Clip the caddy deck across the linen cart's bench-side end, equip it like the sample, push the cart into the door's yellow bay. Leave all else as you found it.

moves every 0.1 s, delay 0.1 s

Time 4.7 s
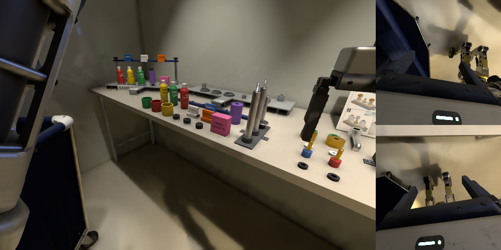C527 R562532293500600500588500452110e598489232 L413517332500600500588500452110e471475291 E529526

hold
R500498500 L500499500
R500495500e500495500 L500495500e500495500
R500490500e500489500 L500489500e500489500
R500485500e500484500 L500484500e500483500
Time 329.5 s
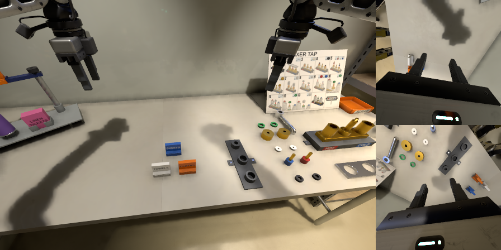C542 R563553352500600500448500415055e596508289 L428553354499600500488500599057e403508287 E500542

L518515496
L527522495
L533528494
L536531493
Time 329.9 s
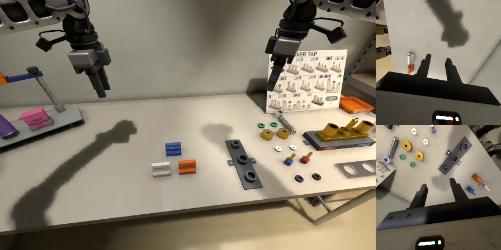C542 R563553352500600500448500415055e596508289 L438561352499600499488500599037e404510289 E500542

L537533492
L537532493
L537532493
L537532493
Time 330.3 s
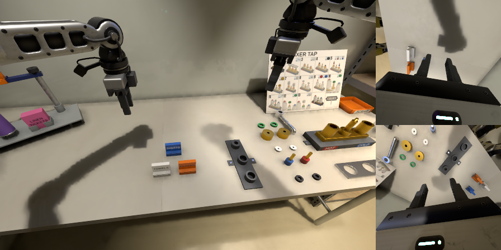C542 R563553352500600500448500415055e596508289 L454575349499600499488501599037e408515293 E500542

L537532492e518510511
L537532492501501499500e521510512
L538532492
L537532493
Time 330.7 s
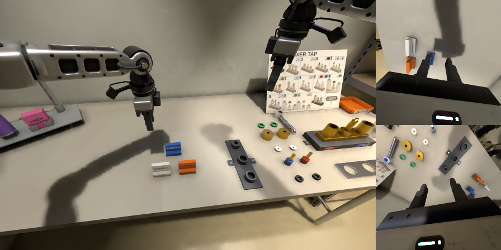C542 R563553352500600500448500415055e596508289 L471589345500600500489500599037e416520298 E500542

L533529494
L529524494
L521517496
L512511498
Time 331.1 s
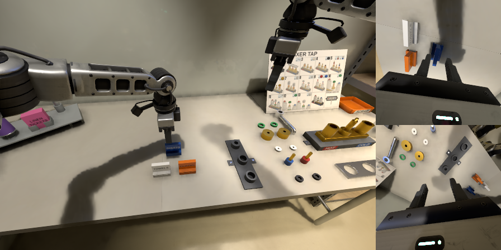C542 R563552352500600500448500415055e596508289 L485601342500600500489500599037e427526302 E500542

L505505499
hold
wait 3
L500505500
L500512500
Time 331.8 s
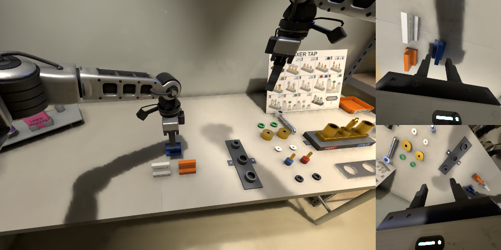C542 R563552352500600500448500415055e596508289 L487603342500600500489500599037e429528303 E500542

L500521500
L499525500
L499522500
L500514500
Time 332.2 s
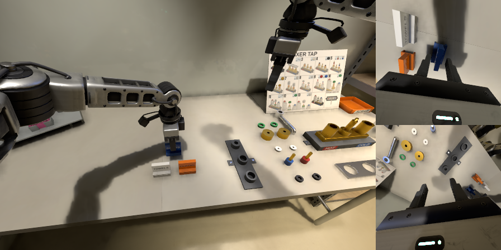C542 R563552352500600500448500415055e596508289 L486611342500600500489500599037e431532303 E500542

L501507500
hold
hold
hold
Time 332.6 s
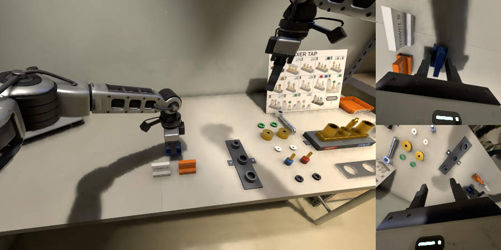C542 R563552352500600500448500415055e596508289 L487615342500600500489500599037e431534303 E500542

L500500500500500500464
hold
hold
hold
R497502499500499500480 L499497500
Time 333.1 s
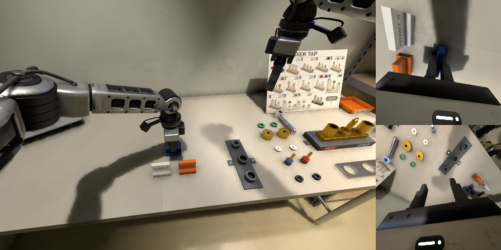C542 R563552352500600500448500415055e596508289 L487615342500600500489500599011e431535303 E500542

R493506497500498500500 L499493499
R485512493500496500500 L496490499
R475519488500493500500 L490490497
R467526484500490500500 L481491495
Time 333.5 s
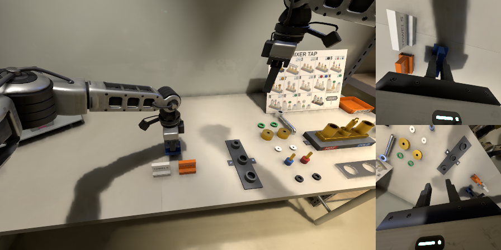C542 R560555350500600500451500413035e596509289 L486613342500600500489500599011e430533303 E500542

R462529482500488500500 L474494493499500500500
R461531482500488500500 L468497492
R460531482500488500500 L464499490e469491488
R460532481500488500500 L461501489
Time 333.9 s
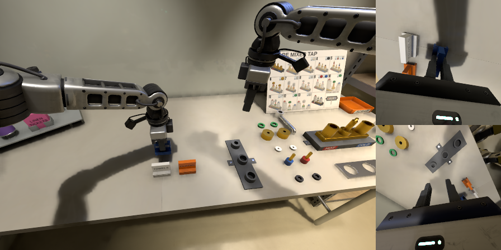C542 R544568343500600500466500406035e594513292 L475610339500600500489500599011e419530300 E500542

R461532481500488500500 L461501489
R461531481500489501500 L460502489
R461531481500489501500e478510512 L461502489
R461531481500488500500e475511512 L462501490
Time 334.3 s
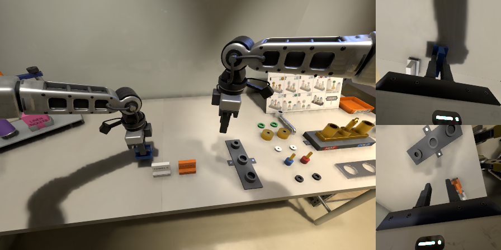C542 R526582335500600500484500401035e587518297 L458610334500600500489500599011e405528293 E500542

R460531482500488500500e471512512 L463501490
R462530483500489500500 L466501491
R465528484500489500500 L471501492
R472522487500491501500 L477501493
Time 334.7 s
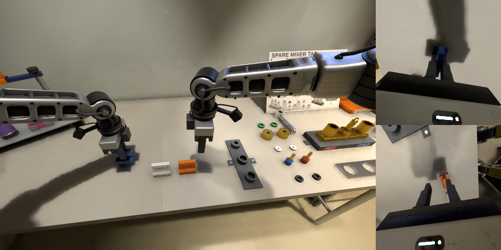C542 R511594328500600500499500400035e575524302 L443611330500600500489500599011e394528284 E500542

R482514491500495501500 L484501495
R491508495500497500500 L491501498
R497503498
R499500500 L499500500
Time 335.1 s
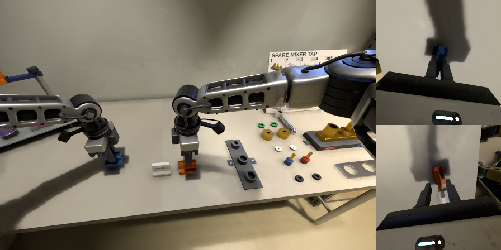C542 R501602323500600500510500401035e567528304 L434611328500600500489500599011e389528279 E500542

hold
hold
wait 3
R501500500
hold
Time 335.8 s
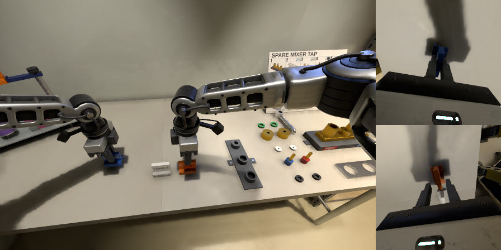C542 R500603322500600500511500401035e567528304 L434611328500600499489501599011e389528279 E500542

hold
hold
R500507500
R500514500
R500521500501500500500
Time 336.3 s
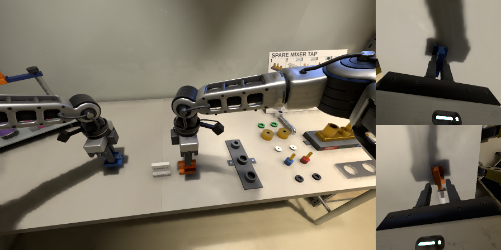C542 R500604322500600500511500401035e567528304 L434611328500600500489500599011e389528279 E500542

R500525501
R501522500
R500515500
R500507500
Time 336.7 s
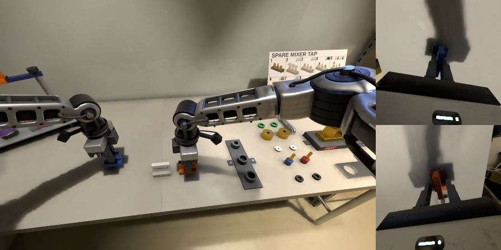C542 R500613322500600500511500401035e566534304 L434611328500600499489501599011e389528279 E500542

hold
hold
hold
R500500500500500500464
hold
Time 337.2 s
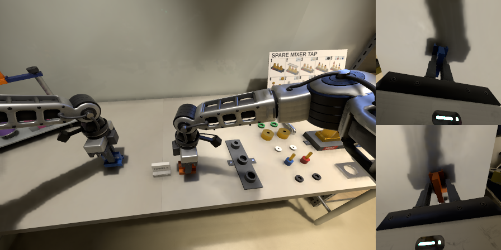C542 R500615322500600501511501401035e565535304 L434611328500600499489501599011e389528279 E500542

hold
hold
R500497500 L501497501
R500491500 L503492503
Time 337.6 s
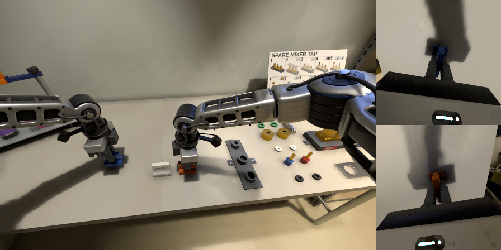C542 R500615322500600501511501401011e565535304 L434611328500600499489501599011e389528279 E500542

R503481503 L506484506500501500500
R508471508500501500500 L508476509
R513464513500502500500 L511468513500502500500
R518460517500502500500 L513463515500502500500e510483508
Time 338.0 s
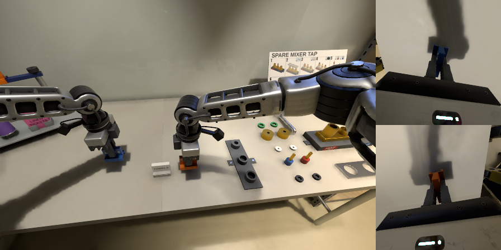C542 R501609323500600501511501401011e568530304 L436606330500600499489501599011e390526280 E500542

R520458520499502500500 L514460516500502500500
R521457521499502500500 L514459516500502500500
R521457521500502500500 L514459516500502500500
R521458521500502500500 L515458516501502500500
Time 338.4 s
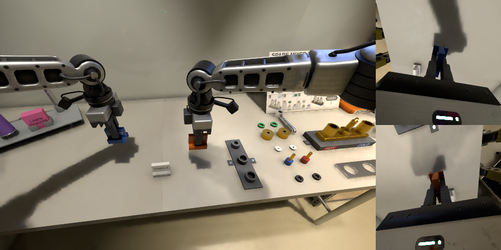C542 R510589332500600500508500400011e575522302 L442587337500600500493500600011e395519284 E500542

R521458521500503500500 L515458516501502500500
R521458521 L514459516500502500500
R521457521500502499500e502480494 L514459517500502500500
R521458521500502499500 L514459516500502500500
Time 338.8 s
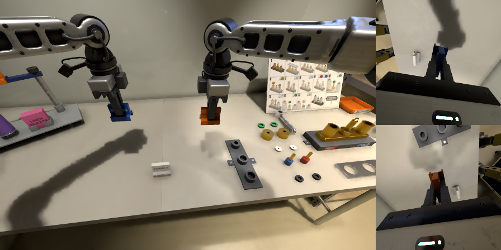C542 R520570342499600500504500400011e579514299 L448569344500600500496500600011e403512288 E500542

R520460520500502500500 L513462514500502500500
R518463518500502500500 L512466514500502500500
R514471514501502500500 L510474511e521487505
R509481509 L506482507501501500500
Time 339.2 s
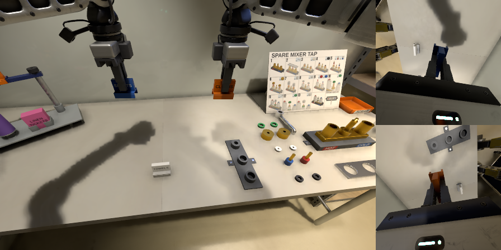C542 R529552350499600500501500400011e577507298 L454552351500600500499500600011e413506292 E500542

R505490505 L503490504
L501496502
hold
R500500500
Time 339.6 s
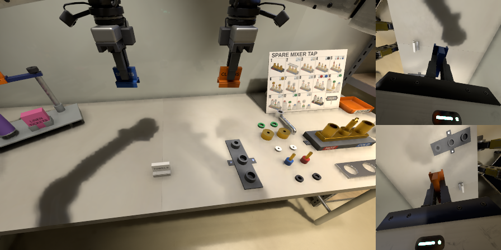C542 R531547353499600501500501400011e576505297 L456546353500600501500499600011e417503293 E500542

hold
B500500501
B500500504
B500500509
B500500514
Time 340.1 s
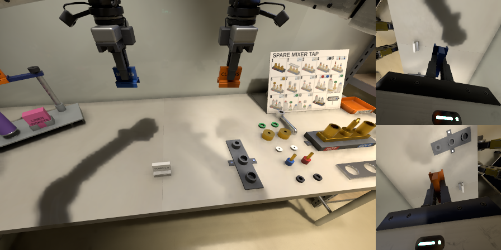C542 R531547353499600501500501400011e576505297 L456547353500600501500499600011e417503293 E500542

B500500518
B500500523
R499500500 B500500527
L499500499 B500500531
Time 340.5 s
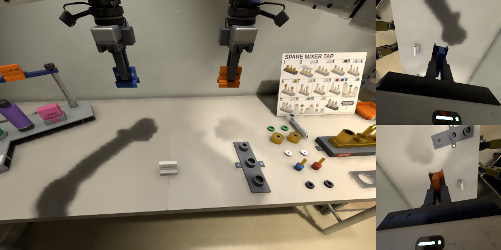C542 R531547353499600501500501400011e577505296 L456547353500600501500499600011e417503294 E500542

B500500536
B500500540
B500500544
B500500548
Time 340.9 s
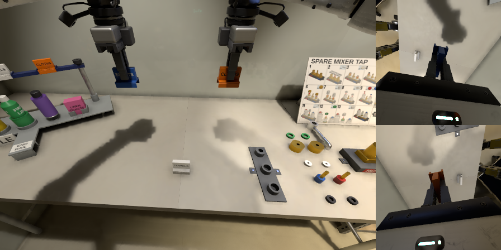C542 R531547353500600501500501400011e577505296 L456547353501600501500499600011e418503294 E500542

B500500552
R499500500 B500500555
L499500500 B500500559
B500500562
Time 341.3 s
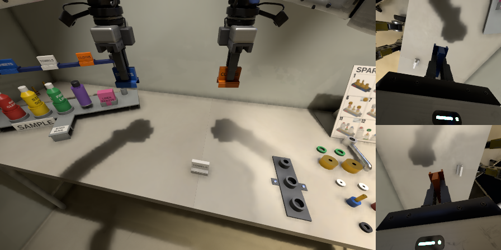C542 R531547353500600500500500400011e577505296 L456547353501600501500499600011e418503295 E500542

B500500565
B500500568
B500500571
B500500574
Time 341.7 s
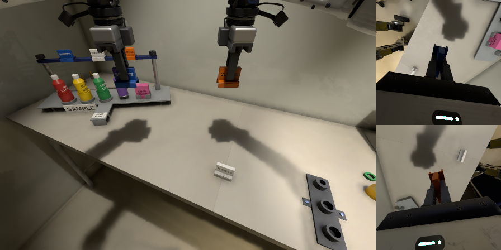C543 R531547353500600500500500400011e575505297 L456547353501600501500499600011e416503293 E500542

B500500576
B500500578
B500500579
B500500581
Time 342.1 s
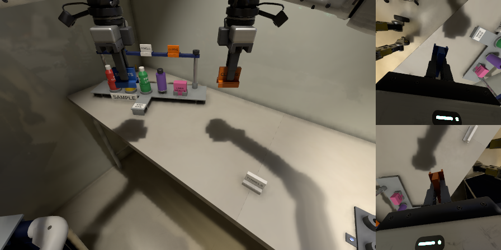C543 R531547353500600500500500400011e578505295 L456547353501600501500499600011e419503295 E500542

B500500583
B500500584
B500500584
B500500585
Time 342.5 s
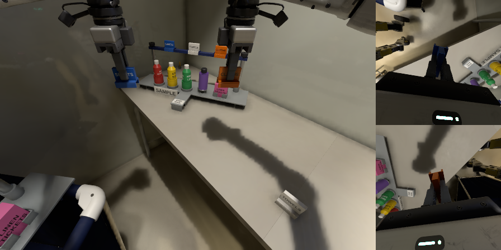C543 R531547353500600500500500400011e578505295 L456547353501600501500499600011e419503295 E500542

B500500586
R499500500 B500500586
B500500585
B500500585
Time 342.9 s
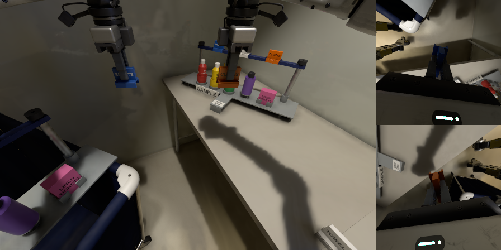C543 R531547353500600500500500400011e578505295 L456547353501600501500499600011e419503295 E500542

L500499499 B500500584
B500500583
B500500582
L500500500 B500500581
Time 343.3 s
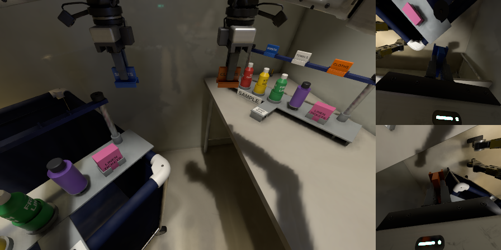C543 R531547353500600500500500400011e578505295 L456546353501600501500499600011e419503295 E500542

B500500580
L500500500499500501500 B500500578
B500500575
R501499500 B500500573
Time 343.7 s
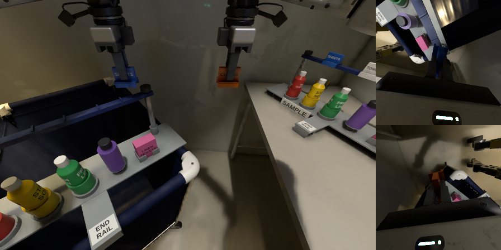C543 R531547353500600500500500400011e578505295 L456546353500600500500500600011e419503295 E500542

B500500571
B500500568
B500500564
L501500500 B500500561
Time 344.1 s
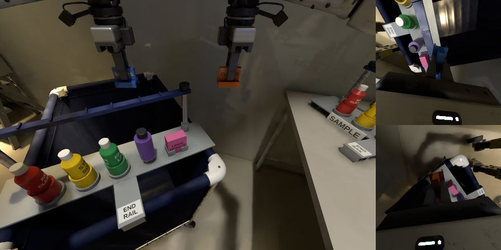C542 R531547353500600500500500400011e577505295 L456547353500600500500500600011e419503295 E500542

B500500558
B500500555
B500500552
B500500548
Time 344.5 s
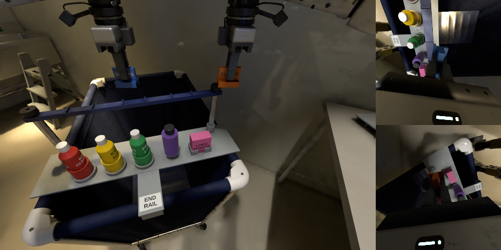C542 R531547353500600500500500400011e577505296 L456547353500600500500500600011e418503295 E500542

R501500500 B500500543
B500500539
B500500535
L501500500 B500500531
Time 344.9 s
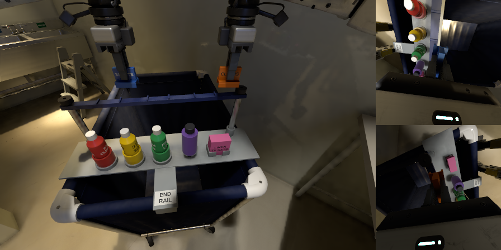C542 R531547353500600501500501400011e577505296 L456547353500600500500500600011e418503294 E500542

B500500527
R501500499 B500500522
B500500517
R501500500 L501499500 B500500513
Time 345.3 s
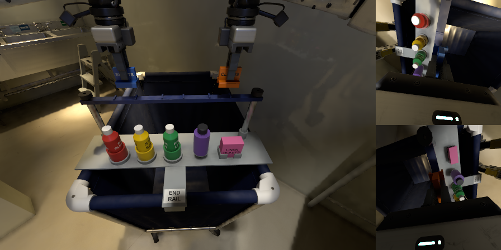C542 R531547353500600501500501400011e576505297 L456547353500600500500500600011e418503294 E500542

B500500508
B500500504
hold
hold
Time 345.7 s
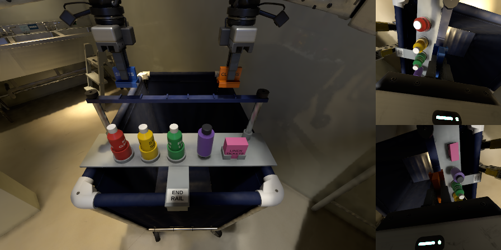C542 R531547353500600501500501400011e576505297 L456546353500600500500500600011e417503293 E500542

R498506501 L498507500
R496513501 L497514500
R497516501499499499500 L497517501500499500500
R499515501 L499515500
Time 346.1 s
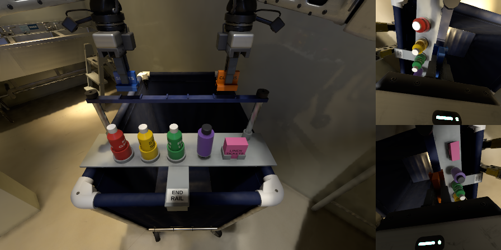C542 R530550353500600500500500400011e576507298 L455550353500600500500500600011e416504293 E500542

R500509500500500500500 L500509500
L500503500
R500500500
R500500500
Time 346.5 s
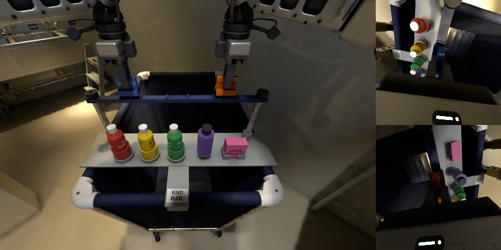C542 R530554353500600500501500400011e576508298 L455554353500600500499500600011e415506293 E500542

hold
hold
R501504500 L500503499
R501508500 L500507498
R500510499 L500510499
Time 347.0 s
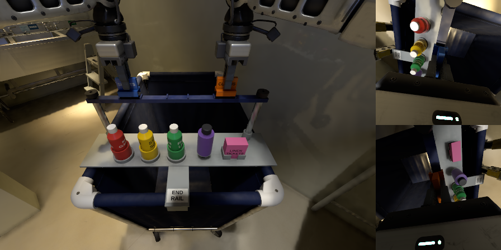C542 R530555353500600500501500400011e576509298 L455555353500600500499500600011e415506293 E500542

R500511499 L500511500
R500511500 L500511500
R500515500 L500513500
R500516501 L500516500
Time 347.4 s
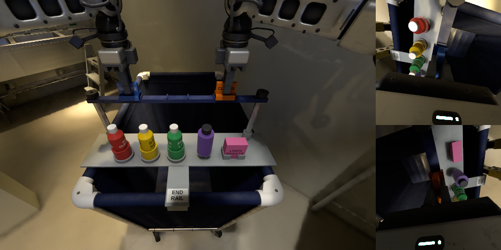C542 R530558354500600501501501400011e577511299 L455558353500600501499499600011e414507294 E500542

R500514501 L500514500
R500509500 L500510500499501500500
hold
hold
R500505500 L500505500
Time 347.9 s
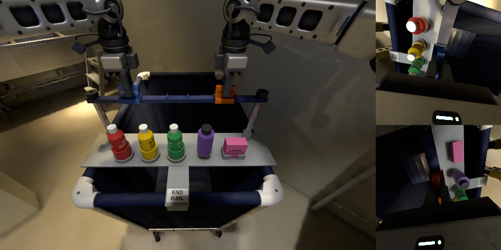C542 R530561354500600501501501400011e577512299 L455561353500600501499499600011e413509294 E500542

R500503500 L500502500
R500500500 L500500500
R500498500 L500498500
L500497499
hold
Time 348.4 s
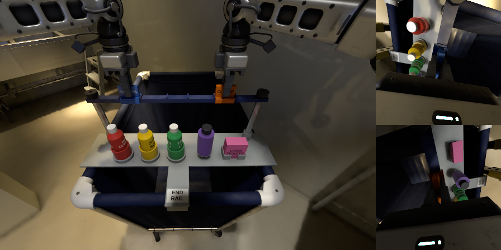C543 R530561353500600500501500400011e578512299 L455560352500600500500500600011e413509294 E500542

hold
R500498500501500500525 L500497499500500500525
hold
hold
L500501500
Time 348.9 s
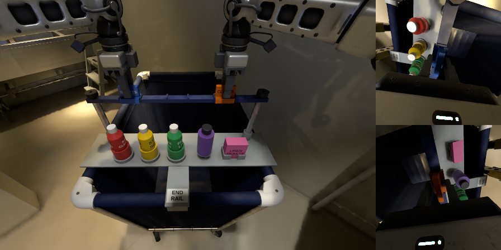C542 R530560353500600500501500400036e578511299 L455560352500600500500500600036e413508294 E500542

R501498500 L500499501
R501492500 L500493500
R500483500 L500483500
R499475500 L500475500
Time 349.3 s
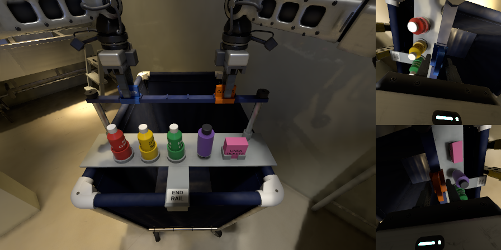C543 R531559353500600500501500400036e578511298 L455558352500600500500500600036e414508293 E500542

R500474500 L500474500
R500481499 L500481500
R500489500 L500489500
R500496500 L500496500
